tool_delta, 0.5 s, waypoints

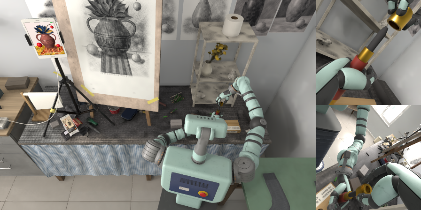R 437 1112 1002, -1 100 0, -99 -1 -10, 18, tips 13 23 104, 20 52 105, 5 54 105. L 482 1240 996, 100 9 0, 0 -4 -100, 0, tips 29 -55 86, 17 -33 55, 5 -33 54. Base. Camera 1382, 0 75 66, 100 0 0

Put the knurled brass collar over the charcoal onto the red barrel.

R500506501501500496485t502524492i498489496m500488495 L500500500500500500500t500499499i501492492m501492494 B500500500
